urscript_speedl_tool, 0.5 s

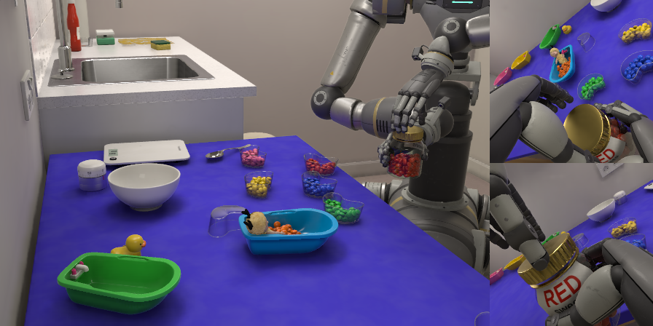R 343 364 1093, -12 25 -96, -99 -4 11, 64, tips 12 2 104, 17 83 106, 3 75 106, -11 76 102, -23 76 91. L 345 297 1100, 0 100 0, 80 0 59, 73, tips 13 3 105, 18 -82 106, 3 -83 105, -10 -84 102, -23 -84 88. Camera 473, 0 33 94, 100 -1 0

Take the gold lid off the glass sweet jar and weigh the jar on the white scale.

speedl(in_tool([0.000, 0.001, 0.000, 0.00, 0.03, 0.00]), a=5) # right
rq_move(99) # right
set_thumb([0.000, 0.000, 0.000]) # right
set_index([0.000, 0.000, 0.000]) # right
set_middle([0.000, 0.000, 0.000]) # right
set_ring([0.001, 0.004, -0.001]) # right
set_little([0.000, 0.000, 0.000]) # right
speedl(in_tool([-0.001, 0.000, 0.033, -0.02, 0.00, 0.00]), a=5) # left
rq_move(16) # left
set_thumb([0.000, 0.000, 0.000]) # left
set_index([0.000, 0.000, 0.000]) # left
set_middle([0.000, 0.000, 0.000]) # left
set_ring([0.000, 0.000, 0.000]) # left
set_little([0.000, -0.001, 0.001]) # left
